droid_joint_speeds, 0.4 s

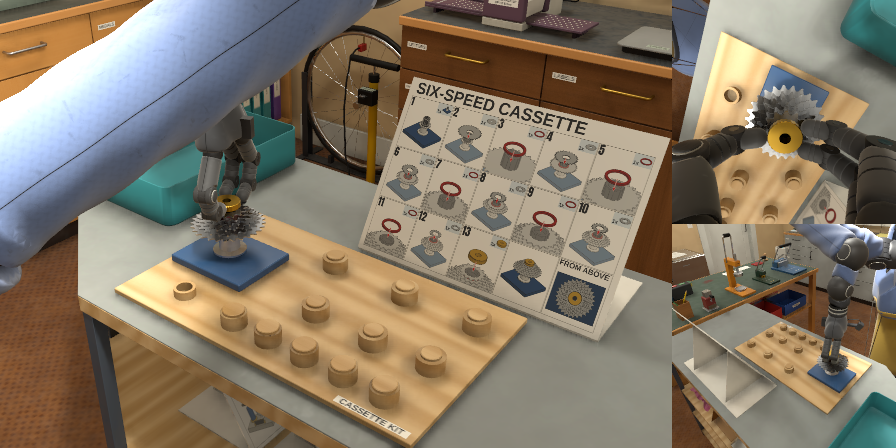R joints -46 134 46 112 -71 23 151, 703 -355 114, -1 0 -100, 100 -6 -1, 36, tips 0 -31 158, 15 29 160, -15 27 160. Torso joints 574. Base. Camera -315 -760 691, 85 19 -49, 23 -97 1

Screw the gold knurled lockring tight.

[0.09, 0.05, -0.14, 0.00, 0.12, 0.05, -1.80, 0.72, 0.000, -0.003, 0.000, 0.000, 0.004, 0.000, 0.000, 0.007, 0.000, 0.001, 0.000, 0.000, 0.000]
